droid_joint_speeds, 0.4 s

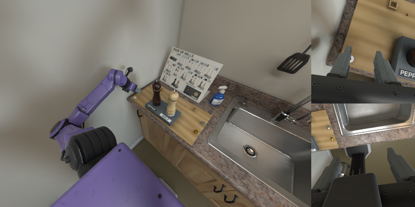R joints 142 0 18 25 60 -162 81, 552 -199 487, 0 0 -100, 0 -100 0, 94. L joints 148 125 48 119 37 92 -21, 443 523 112, 57 5 -82, 8 -100 0, 46. Torso joints 803. Base. Head 41 49. Camera 109 52 602, 50 43 -75, 66 -75 0

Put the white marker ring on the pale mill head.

[0.00, 0.00, 0.00, 0.00, -0.01, 0.01, -0.01, 0.00, -0.01, 0.24, -0.14, 0.04, -0.40, -0.25, 0.43, 0.51, 0.000, 0.000, 0.000, 0.000, 0.00, 0.00]
